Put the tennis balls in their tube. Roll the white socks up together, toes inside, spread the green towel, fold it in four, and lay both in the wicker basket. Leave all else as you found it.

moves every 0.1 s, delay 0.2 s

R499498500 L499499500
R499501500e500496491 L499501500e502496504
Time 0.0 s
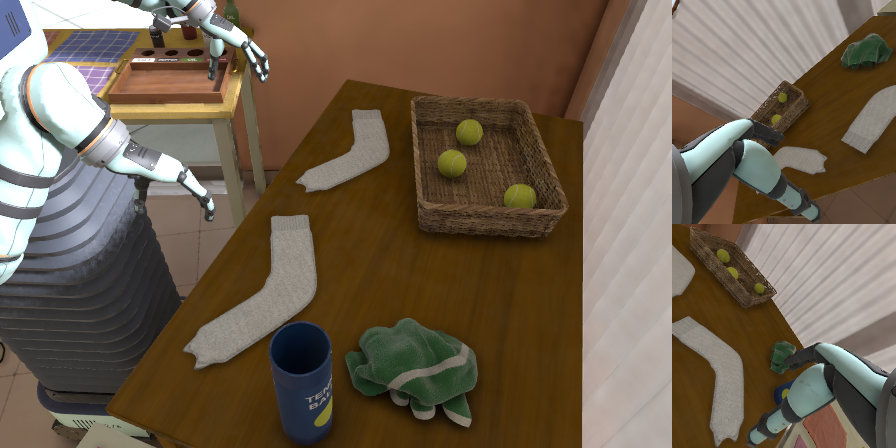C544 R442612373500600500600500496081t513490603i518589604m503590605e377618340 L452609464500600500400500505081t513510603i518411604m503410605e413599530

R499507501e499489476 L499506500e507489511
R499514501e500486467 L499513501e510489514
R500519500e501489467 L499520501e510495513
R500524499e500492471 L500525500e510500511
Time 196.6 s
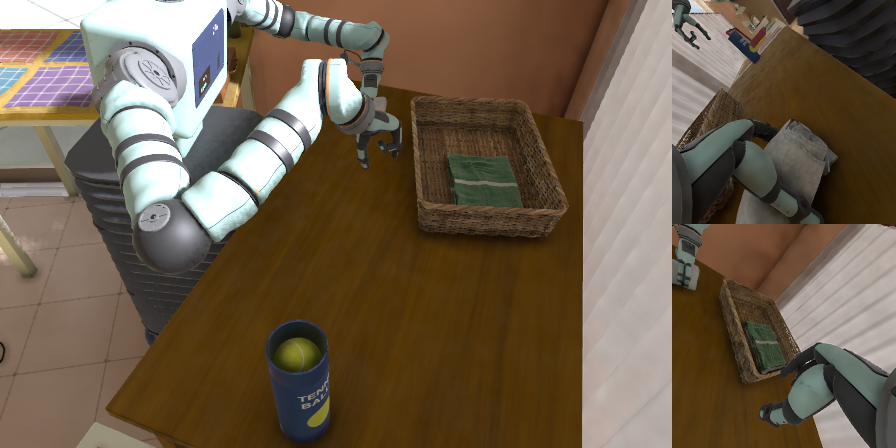C544 R518623418508600504588492546029t513510605i513567605m505536562e448603352 L521679541500600500502500600081t513517600i518408602m503408604e460635598

L499499500t500493503i500510500m500513500
Lt500489502i500512500m500512500
Lt500489501i500506500m500505500
Lt500490500i500506500m500504500
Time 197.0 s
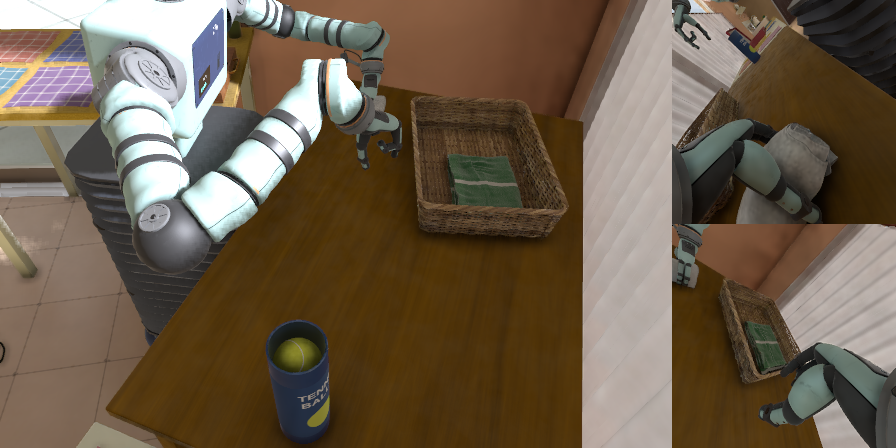C544 R518623418508600504588492546029t513510605i513567605m505536562e448603352 L521679541500600500502500600077t513511603i518421605m503423605e460635598

Lt500488500m500503500
Lt500496501m500502500
Lt500490501i500507500m500505500
Lt501485500i500512499m500507499
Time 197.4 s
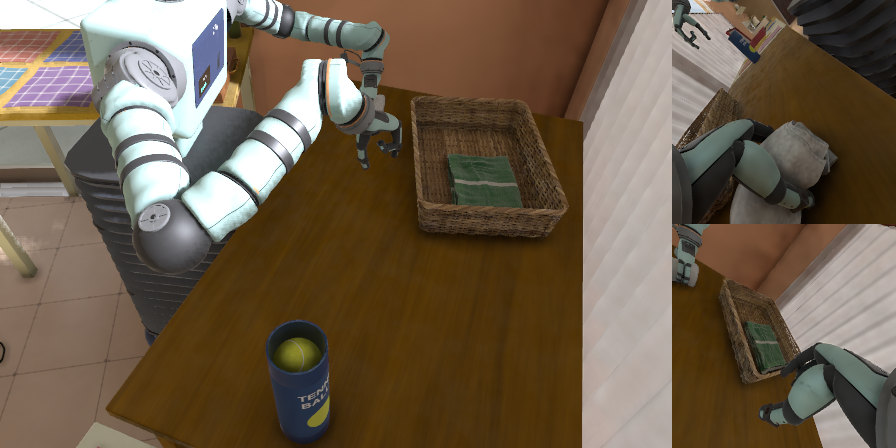C544 R518623418508600504588492546029t513510605i513567605m505536562e448603352 L521679541500600500502500600056t513498604i518430605m503430605e460635598

Lt501483499i500512499m500507499
Lt501485498i500511499m500507499
Lt500491498i500508499m500507499
Lt500497499m500507500
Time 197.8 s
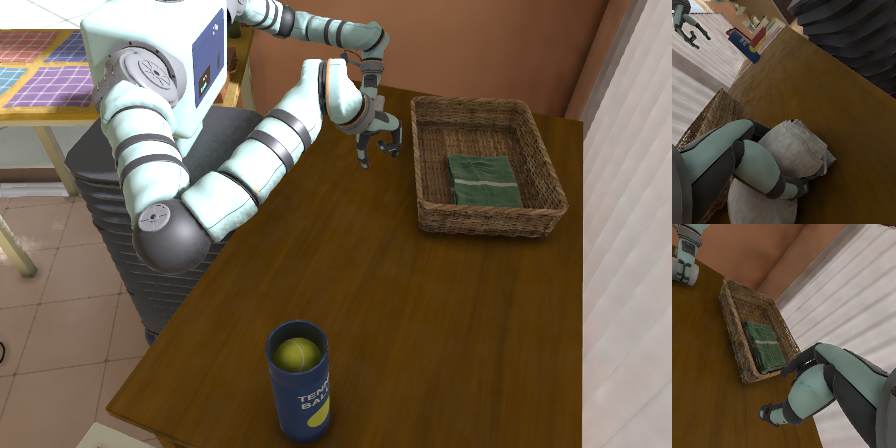C544 R518623418508600504588492546029t513510605i513567605m505536562e448603352 L521679541500600500502500600034t513485605i518440605m503436604e460635598

Li500503500
Lt500501501
Lt500501500
Lt500501500m500502500
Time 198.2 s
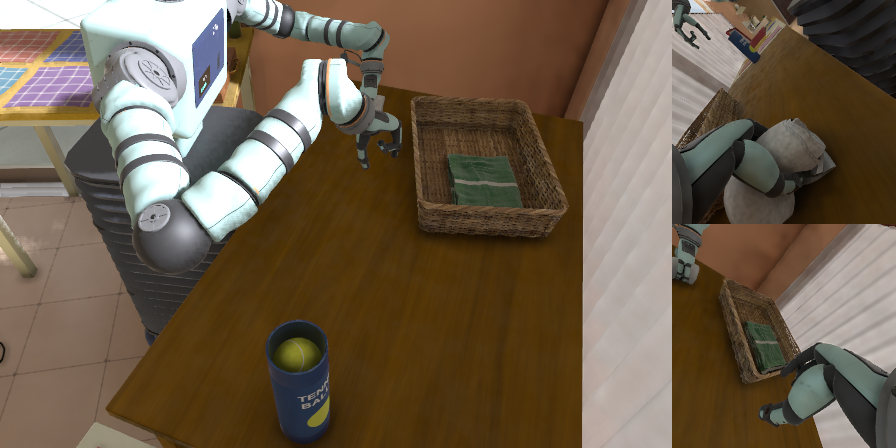C544 R518623418508600504588492546029t513510605i513567605m505536562e448603352 L521679541500600500502500600022t513479603i518446604m503444604e460635598

Li500501500
hold
hold
Lt500500501
hold
hold
Lt500499500m500501501
hold
Lm500502500
hold
hold
Lt500498500
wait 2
L499497500
L501487499i500502500
L503475498
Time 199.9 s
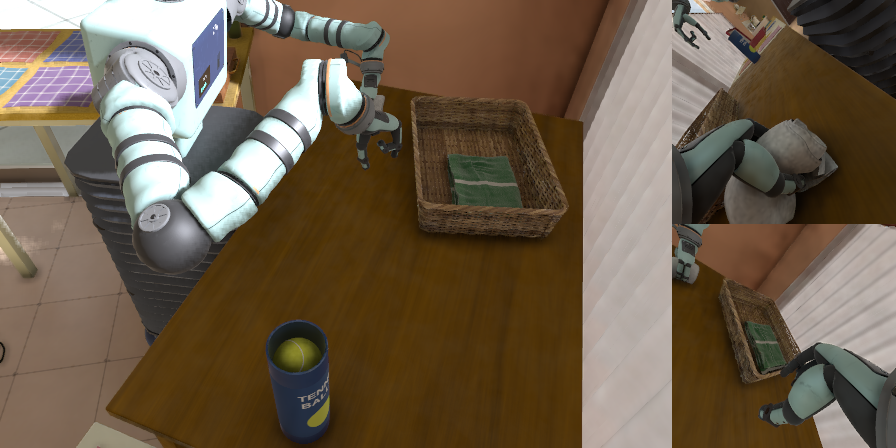C544 R518623418508600504588492546029t513510605i513567605m505536562e448603352 L521679541500600500502500600024t513482605i518446605m503447605e460635598

L504462497
L506452495m500502500e516478504
L509449494500499500500e518477502
L512450493500496500500e520476501
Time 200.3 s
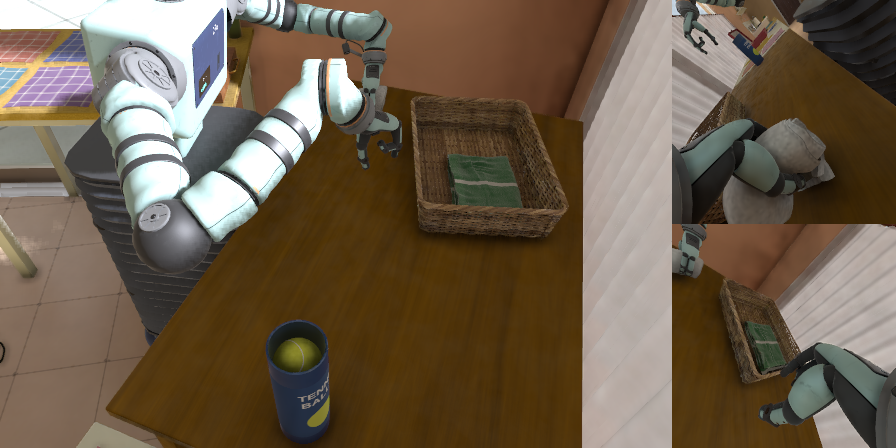C544 R518623418508600504588492546029t513510605i513567605m505536562e448603352 L522669540500600500502500600023t513482605i518447605m503447605e463630600

L517456490500490500500t500498499
L521464487499485500500i500502500
L522474487499482500500
L522483488500482499500t500498500
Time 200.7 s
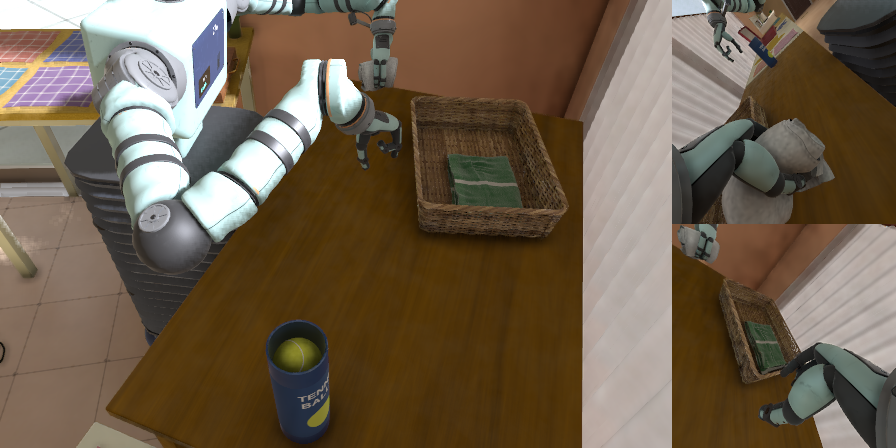C544 R518623418508600504588492546029t513510605i513567605m505536562e448603352 L528649537500600501494499600022t513482605i518447605m503448605e471619601

L520488488500482499500
L519491488499482499500
L519493488499482499500
L519495489500482500500
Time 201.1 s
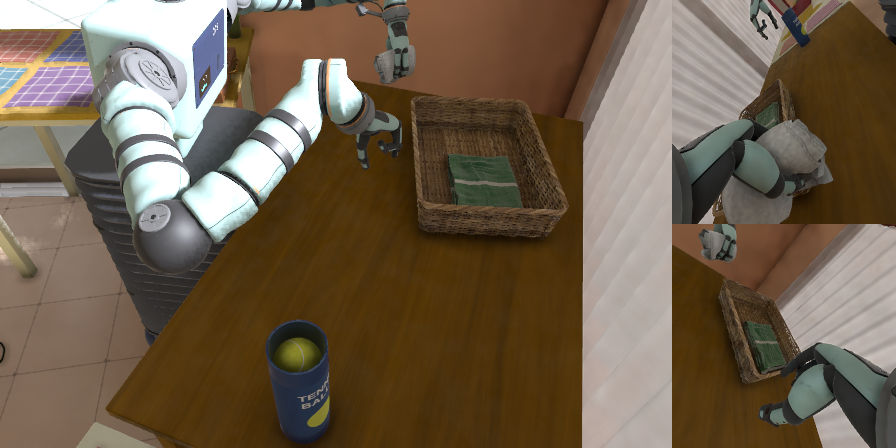C544 R518623418508600504588492546029t513510605i513567605m505536562e448603352 L538640531500600501468499595021t513482604i518448605m503448605e478615598

L519495489500482500500
L519494489500482499500
L519494489500482499500
L518494489500482499500t500498500m500501500
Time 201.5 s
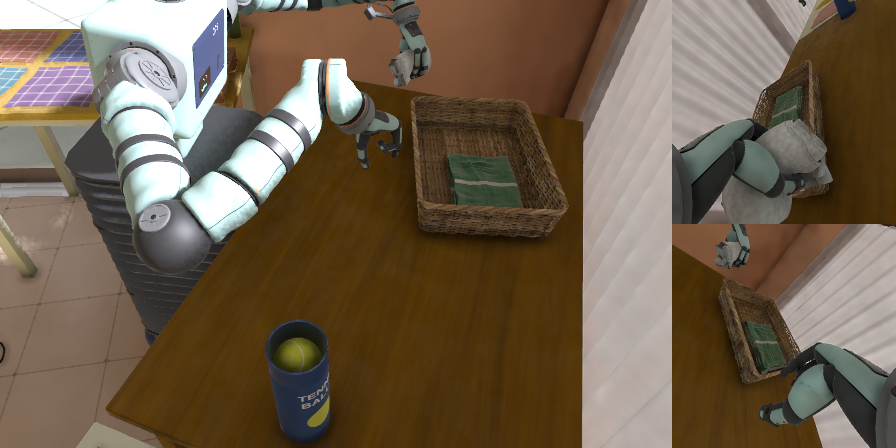C544 R518623418508600504588492546029t513510605i513567605m505536562e448603352 L547638526499600500443499582021t513481605i518448605m503448605e484614594

L519494489500482499500e515501483
L519494488500482499500
L519496488500482499500m500502500
L519498488500482499500i500502500
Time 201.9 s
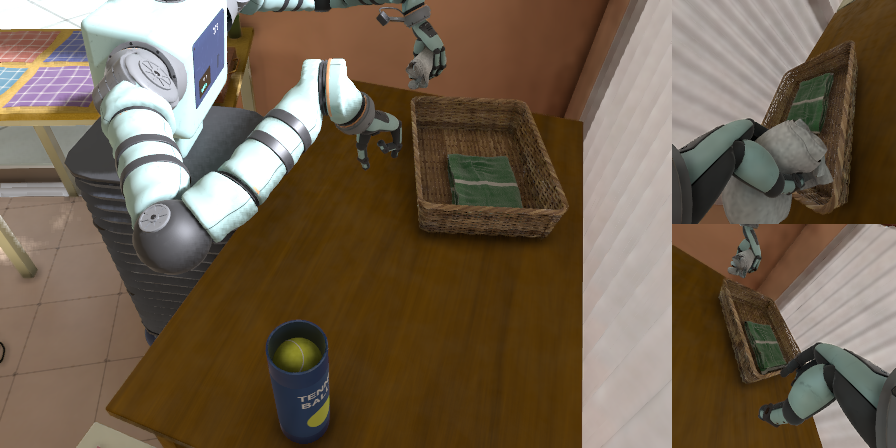C544 R518623418508600504588492546029t513510605i513567605m505536562e448603352 L556636521500600500423500564021t512481605i518448605m503448606e490613588

L521503488500482499500t501498500
L521511488500483500500
L518526490500486500500t501497500
L514540492500490499500i500502500
